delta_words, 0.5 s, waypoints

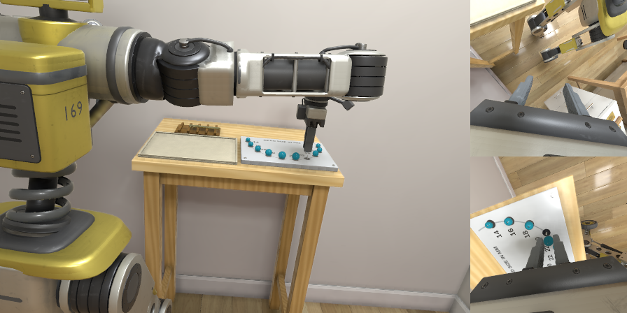R 233 309 879, 0 100 0, -9 0 -100, 19. L -410 253 952, 5 88 -47, -68 -32 -67, 60. Base. Camera 358, 3 38 93, 100 -9 0

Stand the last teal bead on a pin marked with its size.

R right 5 down 3 away 1 tipaway 0 close 4 L right 0 B500500500
